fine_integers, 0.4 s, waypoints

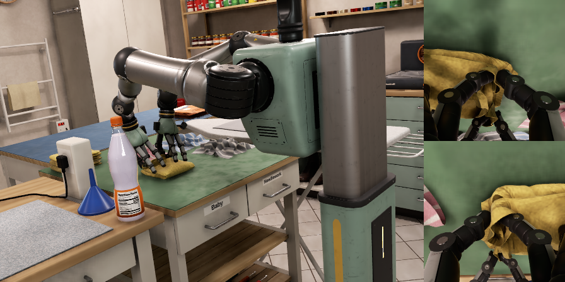R 688 -59 899, 2 20 -98, -100 1 -2, 1, tips 0 -11 146, 23 86 141, 0 7 148, -23 86 141. L 688 47 898, 1 -21 -98, 100 -1 1, 0, tips 0 11 146, 23 -86 141, 0 -6 147, -23 -86 141. Base. Camera -607 1011 1347, 68 -70 -24, -73 -67 -10
68758,-5944,89891,-20958,21133,1957,70,0,-1100,14577,2303,8646,14104,0,741,14762,-2303,8577,14103,68768,4704,89786,21136,20924,-2163,0,0,1098,14583,2303,-8643,14103,0,-641,14717,-2303,-8575,14099,0,0,0

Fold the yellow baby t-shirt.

69812,-6049,89913,-20798,20882,1552,2861,0,-2634,14535,2303,10063,13115,0,2453,14711,-2303,9923,13109,69693,4756,89719,20923,20802,-1668,2873,0,2620,14488,2303,-10056,13115,0,-2493,14617,-2303,-10220,13005,0,0,-2
